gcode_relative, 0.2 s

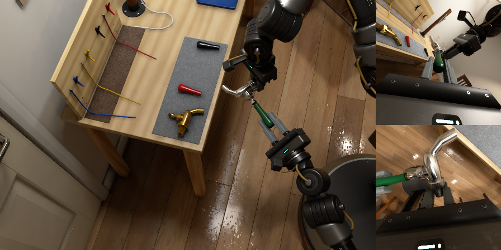R 324 -460 162, 0 8 -100, 1 -100 -8, 20. L 364 -347 167, 2 -100 0, -75 -1 66, 24. Camera 711 6 1231, -13 -39 -91, -87 48 -8

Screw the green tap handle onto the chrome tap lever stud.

T1 G91 G1 X0.0 Y0.0 Z0.0 A0.0 B0.0 C0.0 S0.0
T2 G91 G1 X0.9 Y-0.3 Z0.2 A0.5 B-23.9 C0.2 S0.0
